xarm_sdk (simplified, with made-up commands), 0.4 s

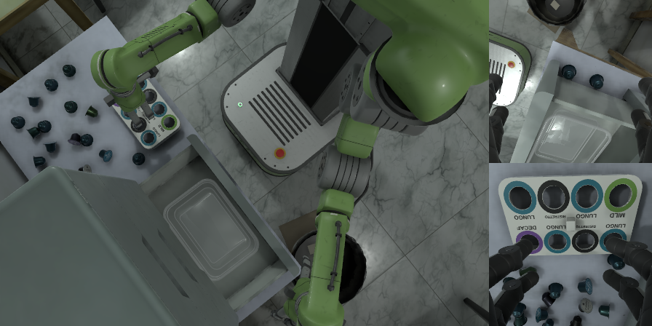R 445 -194 109, 14 0 -99, 1 100 0, 70, tips 18 -44 147, 18 42 147, -18 42 147, -18 -42 147. L 409 424 177, 3 -3 -100, 94 35 2, 126, tips 18 74 147, 18 -74 147, -18 -74 147, -18 74 147. Base. Camera 371 178 1230, -5 -6 -100, -78 63 0
right.set_servo_cartesian([444.7, -194.2, 108.7, 179.8, 8.0, 179.2])
right.set_gripper_position(471)
right.move_thumb(18.4, -43.6, 146.9)
right.move_index(18.4, 42.2, 146.8)
right.move_middle(-18.4, 42.2, 146.8)
right.move_ring(-18.4, -42.3, 146.8)
left.set_servo_cartesian([408.5, 424.4, 177.2, 178.9, 2.4, 110.5])
left.set_gripper_position(850)
left.move_thumb(18.4, 74.0, 146.6)
left.move_index(18.4, -74.1, 146.5)
left.move_middle(-18.4, -74.1, 146.5)
left.move_ring(-18.4, 74.1, 146.5)
base.move(0.0, 0.0, 0.0)

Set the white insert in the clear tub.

right.set_servo_cartesian([444.4, -194.4, 108.7, 179.8, 8.0, 179.2])
right.set_gripper_position(474)
right.move_thumb(18.4, -42.8, 146.9)
right.move_index(18.4, 42.6, 147.0)
right.move_middle(-18.4, 42.6, 147.0)
right.move_ring(-18.4, -42.7, 147.0)
left.set_servo_cartesian([410.8, 430.5, 175.3, 179.9, 0.0, 106.5])
base.move(0.0, -0.1, 0.0)
